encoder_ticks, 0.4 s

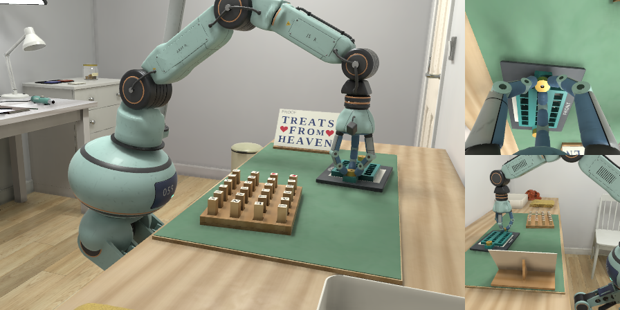R joints 9 36 69 2 63 -159, 585 -96 52, 1 0 -100, -86 51 -1, 21, tips 0 -19 147, 16 9 146, -16 9 146. Torso joints 155. Base. Camera 652 -1195 345, -31 92 -24, 94 33 3
2152,2462,2837,2069,2760,237,21,0,-19,147,16,9,146,-16,9,146,155,0,0,2048

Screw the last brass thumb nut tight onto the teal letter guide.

2152,2460,2840,2070,2756,749,5,0,-9,142,6,3,140,-5,2,140,155,0,0,2048
